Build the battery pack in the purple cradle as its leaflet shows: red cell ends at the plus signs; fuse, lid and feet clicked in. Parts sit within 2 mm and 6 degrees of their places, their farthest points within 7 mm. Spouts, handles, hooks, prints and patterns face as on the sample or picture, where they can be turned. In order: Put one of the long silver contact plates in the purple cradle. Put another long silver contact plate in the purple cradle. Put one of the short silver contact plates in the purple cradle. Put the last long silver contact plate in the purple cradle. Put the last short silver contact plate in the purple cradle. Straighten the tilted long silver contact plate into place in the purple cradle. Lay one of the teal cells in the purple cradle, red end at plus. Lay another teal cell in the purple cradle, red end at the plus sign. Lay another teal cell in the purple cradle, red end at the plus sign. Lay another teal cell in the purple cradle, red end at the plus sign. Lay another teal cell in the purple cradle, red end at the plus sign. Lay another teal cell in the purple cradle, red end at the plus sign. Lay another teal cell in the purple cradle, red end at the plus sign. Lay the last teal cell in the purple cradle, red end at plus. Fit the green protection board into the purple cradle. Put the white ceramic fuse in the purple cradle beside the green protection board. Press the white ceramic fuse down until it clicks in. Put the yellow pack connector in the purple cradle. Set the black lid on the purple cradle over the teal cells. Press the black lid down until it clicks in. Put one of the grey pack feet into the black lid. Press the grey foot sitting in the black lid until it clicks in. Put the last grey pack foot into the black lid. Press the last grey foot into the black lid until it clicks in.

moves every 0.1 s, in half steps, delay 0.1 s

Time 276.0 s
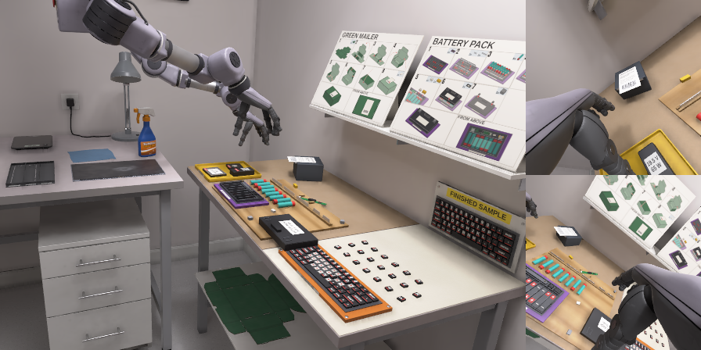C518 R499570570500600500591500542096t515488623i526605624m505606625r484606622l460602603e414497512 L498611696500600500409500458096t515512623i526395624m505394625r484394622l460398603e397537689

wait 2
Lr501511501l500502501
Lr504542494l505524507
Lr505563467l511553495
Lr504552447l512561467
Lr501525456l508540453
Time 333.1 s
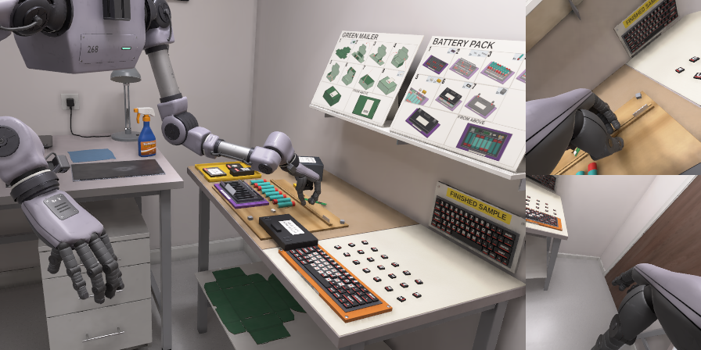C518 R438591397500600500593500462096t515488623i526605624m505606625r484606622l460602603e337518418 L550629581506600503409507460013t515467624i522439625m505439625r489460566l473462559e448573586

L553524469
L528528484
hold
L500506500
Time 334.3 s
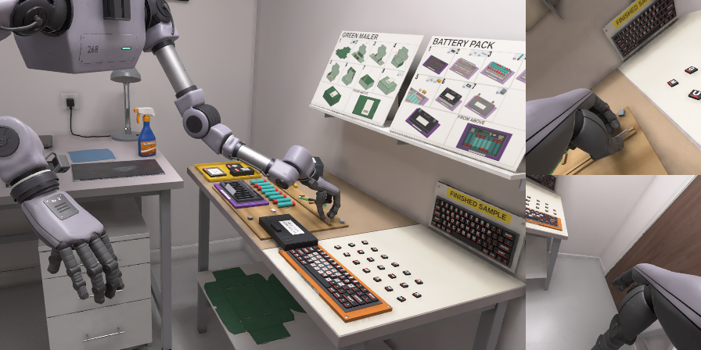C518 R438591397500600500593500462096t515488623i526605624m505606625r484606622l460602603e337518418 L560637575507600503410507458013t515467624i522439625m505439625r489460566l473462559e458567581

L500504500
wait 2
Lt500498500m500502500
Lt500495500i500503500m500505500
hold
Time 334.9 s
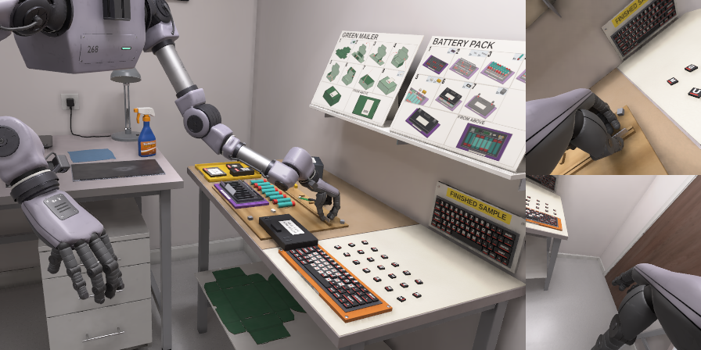C518 R438591397500600500593500462096t515488623i526605624m505606625r484606622l460602603e337518418 L560637575507600503410508458012t515466624i522439625m505439625r489460566l473462559e459567581

Lt500495500i500503500m500505500
Lt500495500i500504500m500505500
Lt500495500m500505500
Lt500500499i500504501m500505500
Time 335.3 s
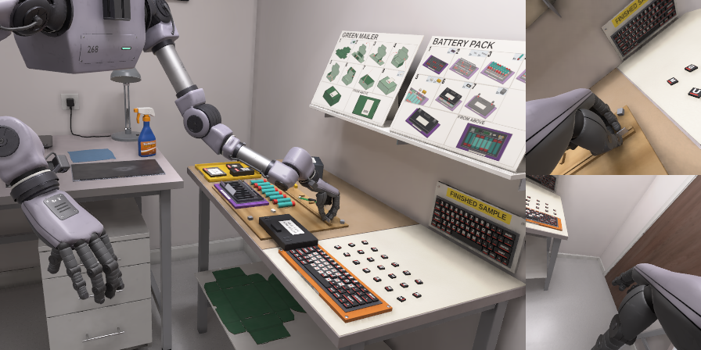C518 R438591397500600500593500462096t515488623i526605624m505606625r484606622l460602603e337518418 L560637574507600503410508458002t515461625i521443625m505446625r489460566l473462559e459567581

Lt500501499i500504500m500501499
Li500505500m500500499
Lt501492498i500502499m500504498
Lt502484496i500504498m500507497r500500498l500500498
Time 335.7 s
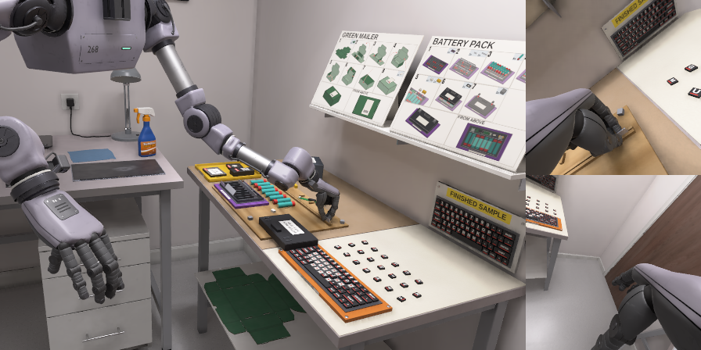C518 R438591397500600500593500462096t515488623i526605624m505606625r484606622l460602603e337518418 L560637575507600503410508458000t515462624i521447626m505446625r489460566l473462559e459567581

Lt503477492i499508496m500511495r500500497
Lt503478491i499509495m500512494l500500497
Li499509496r500500497
L500500500r500500497l500500498
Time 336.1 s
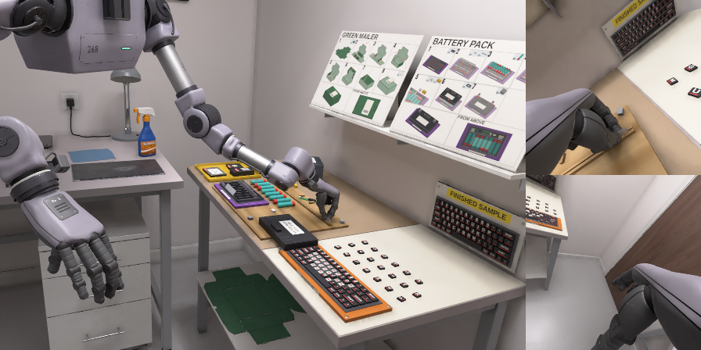C518 R438591397500600500593500462096t515488623i526605624m505606625r484606622l460602603e337518418 L560637575507600503409508458000t515459624i521447624m505447626r489460563l473462556e459567581

L500492500m500513493l500500498
L500482500r500500497l500500498
L497466503
L485456507r500499497l500499498
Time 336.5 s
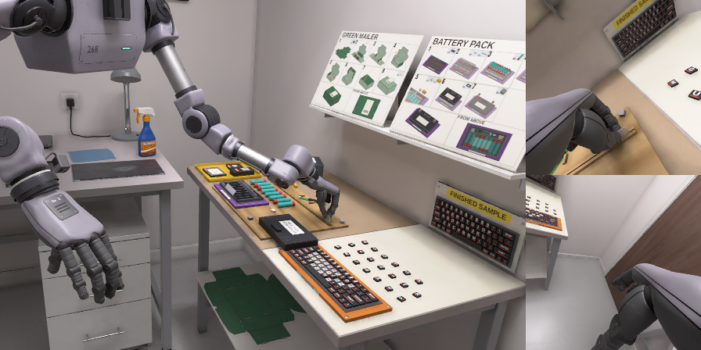C518 R438591397500600500593500462096t515488623i526605624m505606625r484606622l460602603e337518418 L560633575507600503410508458000t515458624i521446625m505448625r489460559l473462554e457568581

L460458518497500500500
L434470527494500499500
L414484538493502498500i499511495m500511494r500499499l500499498
L405494540493502498500
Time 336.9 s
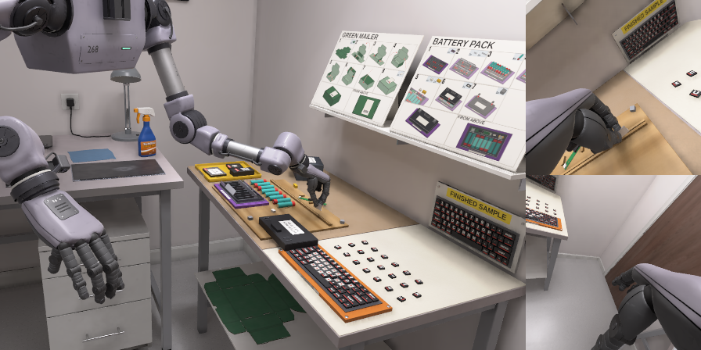C518 R438591397500600500593500462096t515488623i526605624m505606625r484606622l460602603e337518418 L548626580508600499409507458000t515458624i521446625m505448625r488459557l473461552e442575588

L404500541493502498500
L404502541493502498500t502480492r500499499l500499499
L401502543493504498500
L404502541492504499500
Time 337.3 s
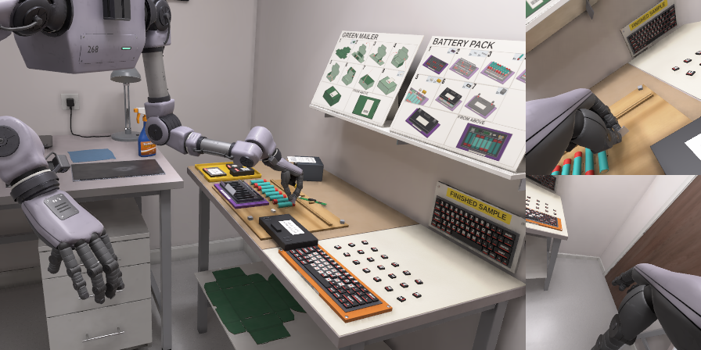C518 R438591397500600500593500462096t515488623i526605624m505606625r484606622l460602603e337518418 L527626588510599494409507460000t515458624i521447625m505448625r488458556l472460551e420579601

L407500541492502499500
L404500541493502498500
L401502541493502498500
L402502542492502499500
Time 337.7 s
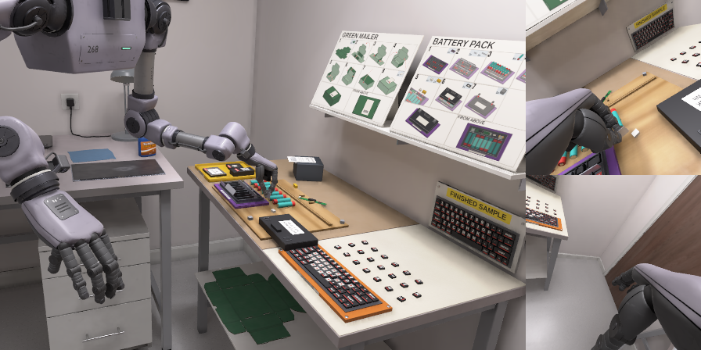C518 R438591397500600500593500462096t515488623i526605624m505606625r484606622l460602603e337518418 L506626596511599489408506461000t515458624i521447625m505448625r488457556l472460550e399575614

L404502544492502499500
L410504539494502499500
L431516529494502499500
L456524519
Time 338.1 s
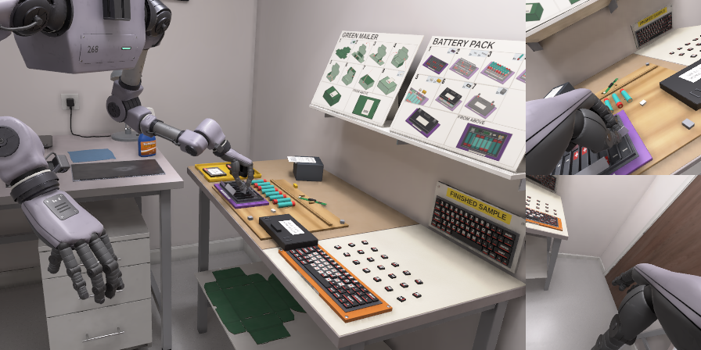C518 R437591397500600500593500462096t515488623i526605624m505606625r484606622l460602603e337518418 L488628604512598484408505462000t515458624i521447625m505448625r488457556l472460550e383566627

L479518509
hold
hold
hold
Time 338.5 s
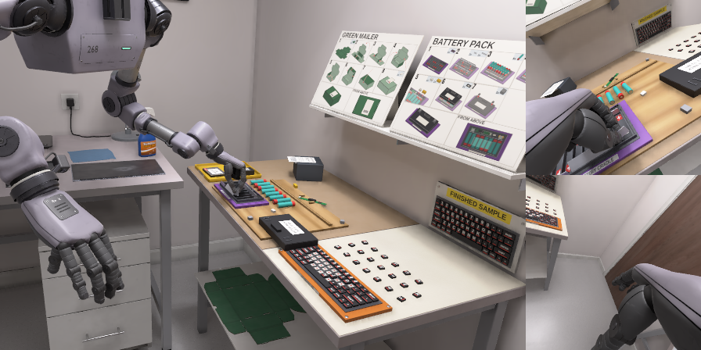C518 R438591397500600500593500462096t515488623i526605624m505606625r484606622l460602603e337518418 L485630605512598483408505462000t515458624i521447625m505448625r488457556l472460550e381564628

L502508499502514496500
L502512496502524493500
L499510498502516496500
L496504498
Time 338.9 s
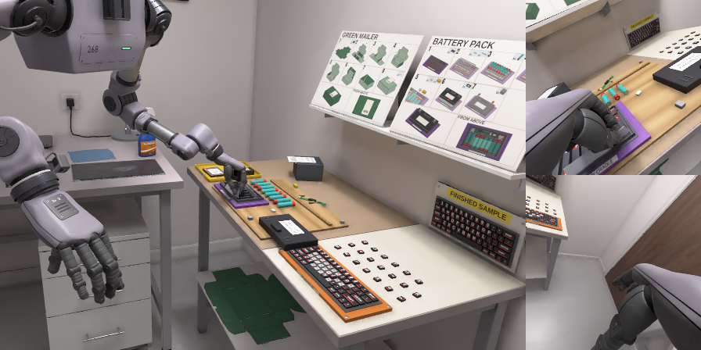C518 R438591397500600500593500462096t515488623i526605624m505606625r484606622l460602603e337518418 L485632605513598483404508473000t515458624i521447625m505448625r488457556l472460550e381563630

L494504499502502499500
L495504504503502500500
L500506500514502504500
L503510495525500508500
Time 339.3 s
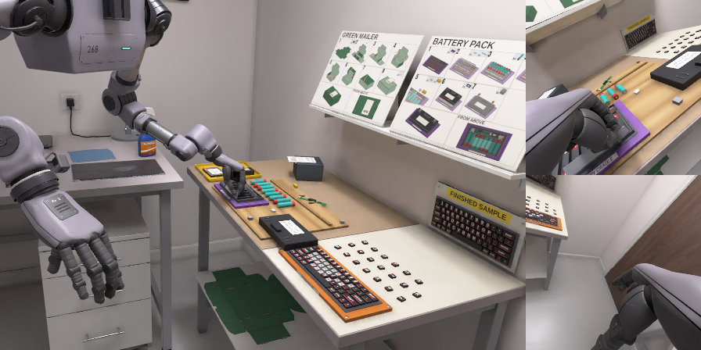C518 R438591397500600500593500462096t515488623i526605624m505606625r484606622l460602603e337518418 L485632605512598487404509474000t515458624i521446625m505448625r488457556l472460550e381564628

L502512490528500508500
L502514493524500506500
L502512496514500501500
L500508497
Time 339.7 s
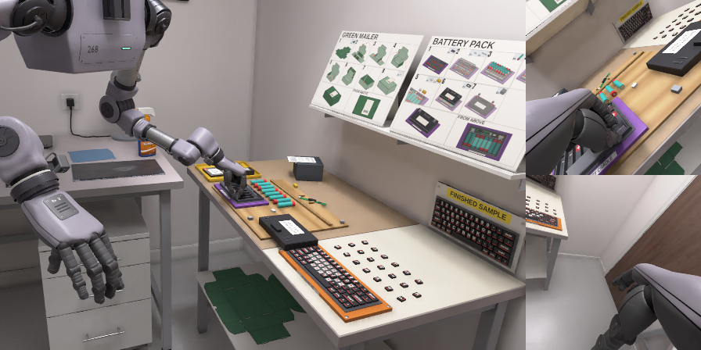C518 R438591397500600500593500462096t515488623i526605624m505606625r484606622l460602603e337518418 L485634604508600503403509475000t515458624i521446625m505449625r488457556l472460550e382568618

L500506500
L501502502
hold
hold
Lt501485494i499508497m500507496
